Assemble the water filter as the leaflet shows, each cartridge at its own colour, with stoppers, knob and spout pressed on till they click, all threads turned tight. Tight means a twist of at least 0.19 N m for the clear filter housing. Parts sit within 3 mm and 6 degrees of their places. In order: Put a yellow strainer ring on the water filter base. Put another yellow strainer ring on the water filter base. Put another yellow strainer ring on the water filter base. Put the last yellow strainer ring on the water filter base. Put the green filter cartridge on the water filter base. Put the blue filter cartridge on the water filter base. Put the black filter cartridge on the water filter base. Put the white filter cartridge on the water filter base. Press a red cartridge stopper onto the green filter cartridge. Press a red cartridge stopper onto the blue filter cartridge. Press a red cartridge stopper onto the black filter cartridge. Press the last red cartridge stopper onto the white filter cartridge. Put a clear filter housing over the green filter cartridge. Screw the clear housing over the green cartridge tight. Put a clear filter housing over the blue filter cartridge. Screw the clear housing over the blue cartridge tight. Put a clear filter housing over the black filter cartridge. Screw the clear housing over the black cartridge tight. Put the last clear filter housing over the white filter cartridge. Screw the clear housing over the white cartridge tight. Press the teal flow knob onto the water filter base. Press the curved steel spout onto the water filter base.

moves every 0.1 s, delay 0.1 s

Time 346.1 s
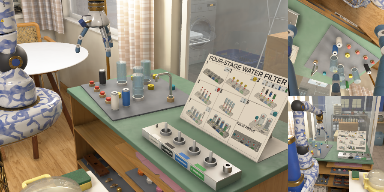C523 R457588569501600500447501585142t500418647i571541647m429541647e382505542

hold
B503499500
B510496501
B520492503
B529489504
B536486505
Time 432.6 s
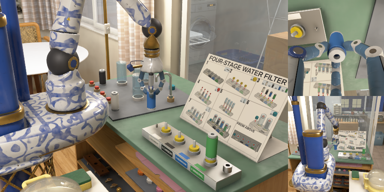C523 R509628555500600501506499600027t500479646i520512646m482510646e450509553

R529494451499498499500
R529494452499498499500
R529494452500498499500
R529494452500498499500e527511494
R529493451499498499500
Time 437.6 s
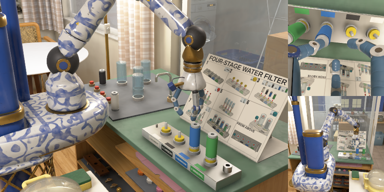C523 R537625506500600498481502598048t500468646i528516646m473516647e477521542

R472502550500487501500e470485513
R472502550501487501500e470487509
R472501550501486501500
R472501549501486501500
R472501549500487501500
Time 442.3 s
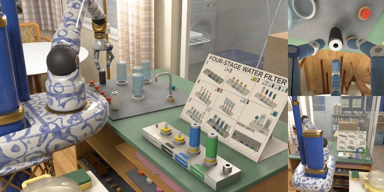C523 R444641679500600500402500479048t500468646i528516646m473516647e435543605

R500520500
R501510500
hold
hold
hold
hold
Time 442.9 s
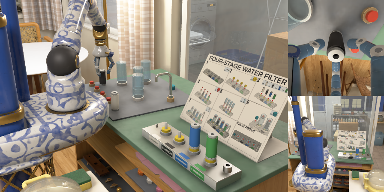C523 R444648679500600501402500479048t500468646i528516646m473516647e435547608

hold
R499500499
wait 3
Rt500504500i496498500m505497500
R501500500
Rt500504500i496498500m505497500
Rt500504500i496498500m505497500
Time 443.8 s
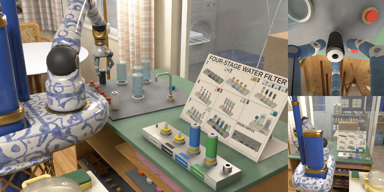C523 R444648679500600501402500479044t500470646i526515646m474515647e435546607

Rt500504500i496498500m505497500
Rt500504500i496498500m505497500
Rt500504500i496497500m505497499
Rt500499500i496497500m501500499
Rt500503499i496497498m506497497
R500497500t500509496i489494494m513492493
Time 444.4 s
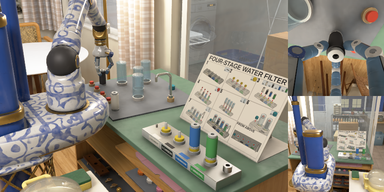C523 R444648679500600501402500479031t500476647i521512647m481511647e435546608

R501485499500502500500t500512495i487493493m515491492
R502472496500505500500m514492493
R508464485500509500500i488494495m514492494e497474483
R514464474499512500500t500512496i486493494m515491493
R520471463499513500500t500513495i484492492m517489491
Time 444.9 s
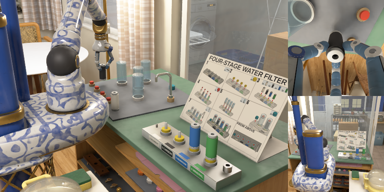C523 R445638677500600501401500486028t500477646i519511646m482510646e435540603

R524480456499514500500t500514494i482491491m519488490
R527488451499515500500
R527494449499515500500
R527496449499514500500t500514494
R528496450499514500500
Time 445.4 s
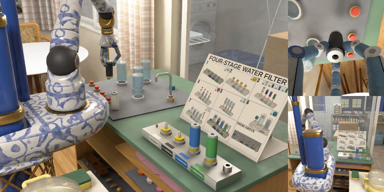C523 R457629654500600501401500512028t500477646i519511646m482510647e437523587

R528496450499515500500e503483473
R527497450499515500500e502485473
R527497450499514500500e503487473
R528497449499514500500
R528496449499515500500
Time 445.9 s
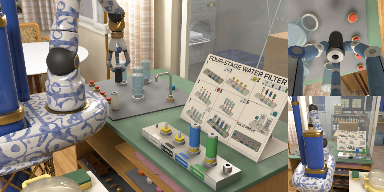C523 R471627627500600501407499538028t500477646i519511646m482510647e439514571

R527496450499515500500
R527497450499514500500
R528497450498514500500
R528497450498515500500
R528497451499515499500
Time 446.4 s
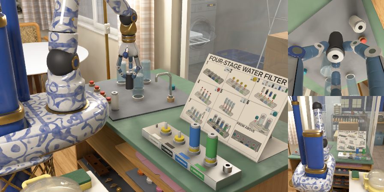C523 R485625600500600501421499561028t500477646i519511646m482510647e441509557

R528496451499514499500
R528496450499514500500
R528497450499514500500
R528497450499515500500
R528496450499515499500
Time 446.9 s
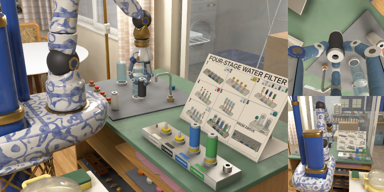C523 R499624573500600501439499580028t500477646i519511646m482510647e443507548

R528496450499514499500
R528497450499514500500e514503503
R529497451499515500500e518505506
R529497451499515499500i482492491m518487489e521506505
R529497450499514499500
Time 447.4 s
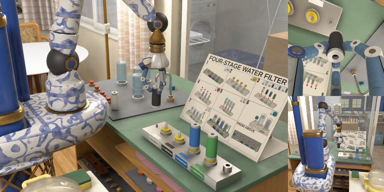C523 R513622547499600501463499593028t500477646i519511646m482510647e450509547

R528498450499514499500
R527499451499514499500
R525502456499513500500
R521507462500511500500
R514514475500508499500
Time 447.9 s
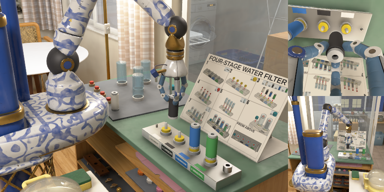C523 R527621520500600500488500599028t500477646i518511646m481510647e465514547

R507517487499505499500
R502512496
R501504499
hold
hold
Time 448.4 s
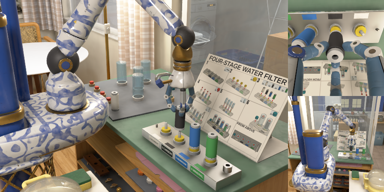C523 R531627513500600500496500600028t500477646i518511646m481510647e473518546

R499502501500501498500
R498505501499501497500
R498508500499500498500
R499511500
R500513500i484491492m519489490
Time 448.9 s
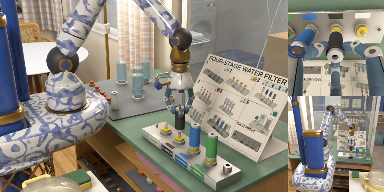C523 R531629513503600499497501600028t500477646i518511646m481510647e472518546

R500514500
R500511500e507505503
R500508500
hold
R500501500
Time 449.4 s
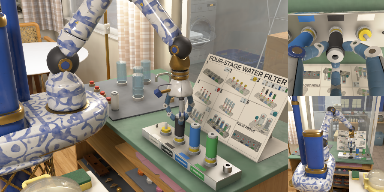C523 R531636513503600499497501600028t500477646i519511646m482510647e476520547

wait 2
Rt500511495i487494494m515491492
Rt500504499i496498499m505497498
Rt500499500i501500500m499500500
Rt500499500i501501500m499501500
Rt500498500i501501500m499501500
Rt500498500i502501500m498501500
Rt500494500i505503500m494503500
Rt500493500i506504500m492505500
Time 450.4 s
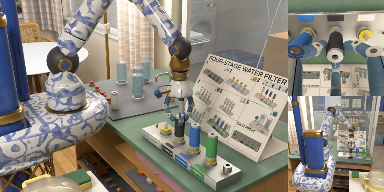C523 R531636513503600499497501600034t500474646i521512646m479512647e476521546

Rt500495500m494504500
Rt500498500i503502500
hold
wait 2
R500498500i501500500
R500493500500499500500
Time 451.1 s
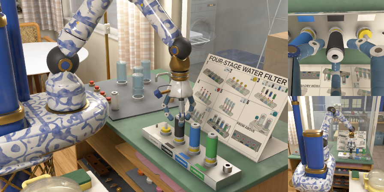C523 R531636513503600499497501600048t500468647i527516646m472516647e476521546

R499482501500496500500
R497472503500492500500
R490468512500488500500
R481472524499485501500
R473486535499484501500
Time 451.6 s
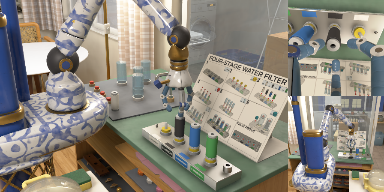C523 R530627514503600499489501599048t500468647i528516646m472516647e468515546

R468499541499483501500
R466506543499483502500
R465508544500483502500
R465508544500483502500
R465508543500483502500
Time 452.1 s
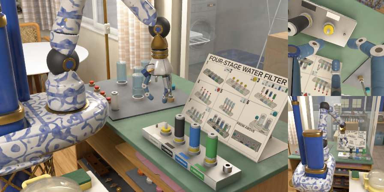C523 R513624537503600498457503590048t500468647i528516646m472516647e450508545

R465508543500483502500
R465508544500484502500
R466507544500484501500
R466507543500483501500
R466508543500483502500
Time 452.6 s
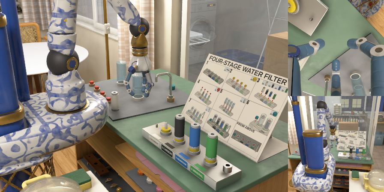C523 R495628561501600497431503572048t500468647i528516646m472516647e441506544

R466508543500483502500
R465508544501483502500
R466507543501484502500
R469507540501485502500e496503520
R473506535501487502500e495504520
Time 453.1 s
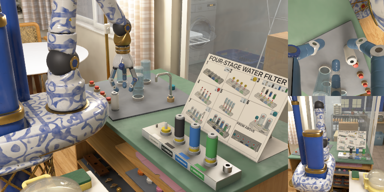C523 R477633584501600496412502548048t500468647i528516646m472516647e439507550

R478505528501490501500
R484503521501492501500
R491502512
hold
hold
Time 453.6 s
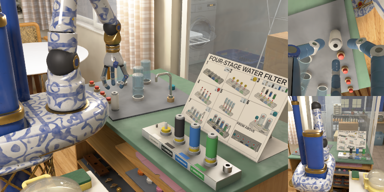C523 R467635597500600497405501532048t500468647i528516646m472516647e438509558

hold
R500514503500499501500
R500528505
R500530504
R500523501
